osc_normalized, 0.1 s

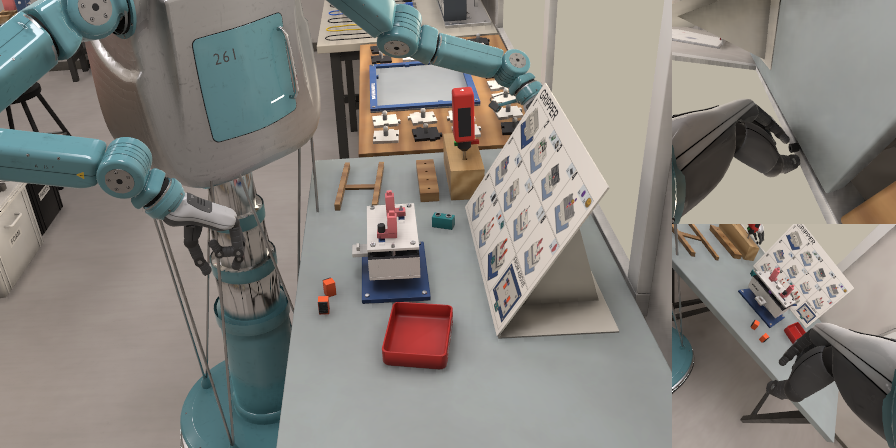R 332 -251 952, 0 0 -100, 57 82 0, 18, tips 15 24 125, 15 70 126, 6 43 74. L 388 651 819, 43 43 -80, -71 71 0, 12, tips 15 -28 124, 15 -66 125, 7 -43 75. Base. Camera 1217 -763 1599, -65 56 -51, 69 72 -9

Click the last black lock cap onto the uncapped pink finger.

[0.000, 0.000, 0.000, 0.000, 0.000, 0.000, 0.63, 0.000, 0.000, 0.000, 0.000, 0.000, 0.000, 0.000, 0.000, 0.000, -0.001, -0.001, -0.005, 0.000, 0.000, 0.000, 0.74, 0.000, 0.000, 0.000, 0.000, 0.000, 0.000, 0.000, 0.000, 0.000, 0.000, 0.000, 0.000]
